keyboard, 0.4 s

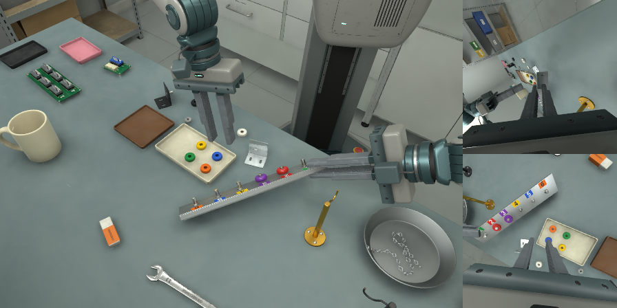R -22 529 502, 17 97 -19, -89 23 40, 32. L 165 534 419, -79 51 35, 29 80 -53, 11. Camera 617, 0 76 65, 100 0 0

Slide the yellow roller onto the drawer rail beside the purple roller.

R> a30 f20 w28 i11 e8 j2 L> x11
